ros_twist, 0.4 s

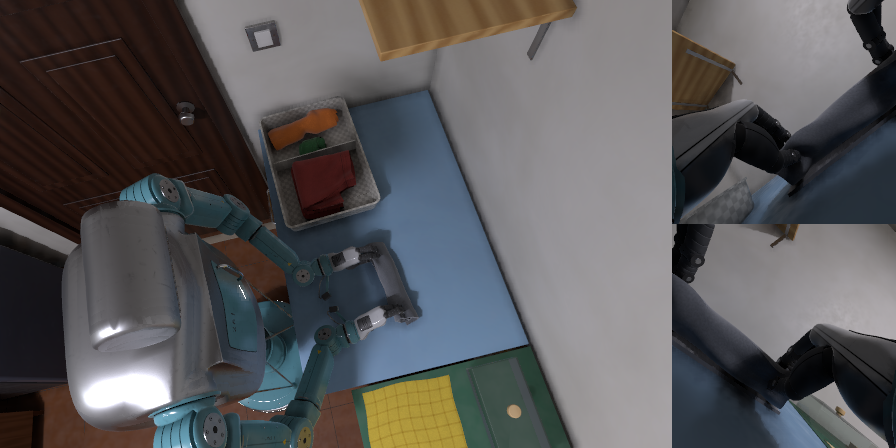R 517 -95 850, 85 1 -53, 53 0 85, 9, tips 16 28 125, 22 51 126, 8 52 128. L 508 86 850, 85 0 -53, -53 0 -85, 6, tips 19 -33 124, 22 -55 127, 4 -54 128. Base. Camera 363 -256 2044, 5 37 -93, 95 -32 -7

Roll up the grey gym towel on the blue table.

right_twist: {linear: {x: -0.040, y: 0.001, z: -0.021}, angular: {x: -0.01, y: 0.12, z: 0.00}}
right_gripper: {position: 0.000}
right_thumb: {thumb_x: 0.000, thumb_y: 0.000, thumb_z: 0.000}
right_index: {index_x: 0.000, index_y: 0.000, index_z: 0.000}
right_middle: {middle_x: 0.000, middle_y: 0.000, middle_z: 0.000}
left_twist: {linear: {x: -0.045, y: 0.001, z: -0.019}, angular: {x: 0.01, y: 0.12, z: -0.01}}
left_gripper: {position: 0.000}
left_thumb: {thumb_x: 0.000, thumb_y: 0.000, thumb_z: 0.000}
left_index: {index_x: 0.000, index_y: 0.000, index_z: 0.000}
left_middle: {middle_x: 0.000, middle_y: 0.000, middle_z: 0.000}
cmd_vel: {linear: {x: 0.000, y: 0.000}, angular: {z: 0.000}}
